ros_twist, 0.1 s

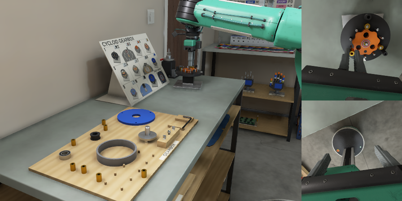R 347 -140 377, 0 1 -100, 0 -100 -1, 110. L 647 -42 130, 0 0 -100, 18 -98 0, 12. Base. Camera -23 1126 403, 59 -74 -33, -78 -62 0

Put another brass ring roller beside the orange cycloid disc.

right_twist: {linear: {x: 0.000, y: 0.000, z: 0.000}, angular: {x: 0.00, y: 0.00, z: 0.00}}
right_gripper: {position: 0.110}
left_twist: {linear: {x: 0.000, y: 0.009, z: 0.000}, angular: {x: 0.00, y: 0.00, z: 0.00}}
left_gripper: {position: 0.000}
cmd_vel: {linear: {x: 0.000, y: 0.000}, angular: {z: 0.00}}
